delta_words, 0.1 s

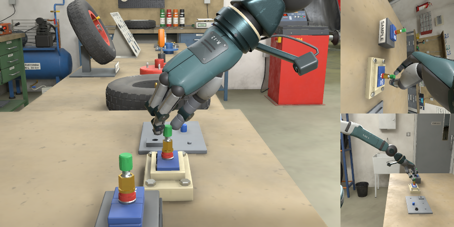R -3 154 507, -36 84 40, -74 0 -67, 7, tips 15 31 125, 15 62 126, 6 43 74. Camera 240, 0 26 96, 100 1 0

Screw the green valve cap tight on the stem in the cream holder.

R down 1 tipaway 1 ccw 1 tipleft 1 close 7t500507500i501495500m500501501
